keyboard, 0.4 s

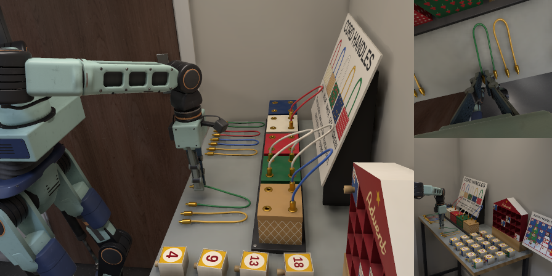R -76 532 805, 2 100 0, -18 1 -98, 10. Base. Camera 584, -5 45 89, 99 11 0

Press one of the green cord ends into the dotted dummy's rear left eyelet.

> d21 r77 w30 k4 e1 l20 x10
